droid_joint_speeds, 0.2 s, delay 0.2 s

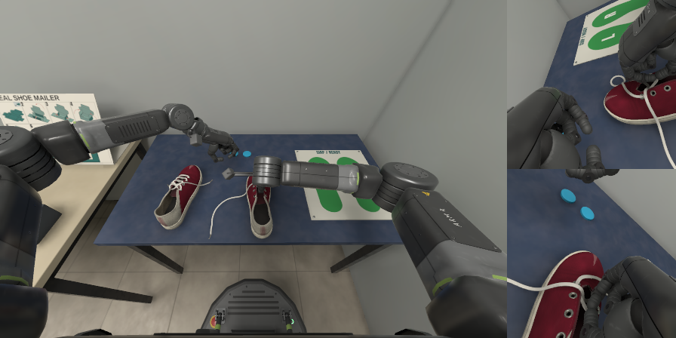R joints 73 23 -87 108 37 -90 84, 460 -27 83, -6 -4 -100, 100 -2 -6, 0, tips 17 39 107, 19 52 109, 7 43 68, -10 41 61, -21 41 55. L joints 94 39 -100 86 110 -47 -22, 535 102 152, -8 -4 -100, -47 88 0, 6, tips 17 -32 106, 18 -62 108, 6 -43 74, -10 -40 66, -22 -39 59. Torso joints 275. Base. Head 0 46. Camera 101 1 602, 66 0 -76, 0 -100 0

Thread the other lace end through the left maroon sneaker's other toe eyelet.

[0.15, -0.07, -0.08, -0.10, 0.03, -0.33, -0.11, 1.00, 0.000, 0.000, 0.000, 0.000, 0.000, 0.000, 0.000, 0.000, 0.000, 0.000, 0.000, 0.000, 0.000, 0.000, 0.000, 0.00, 0.00, 0.00, 0.00, 0.00, 0.00, 0.00, 0.94, 0.000, 0.000, 0.000, 0.000, 0.000, 0.000, 0.000, 0.000, 0.000, 0.000, 0.000, 0.000, 0.000, 0.000, 0.000, 0.000, 0.000, 0.000, 0.00, 0.00, 0.00]
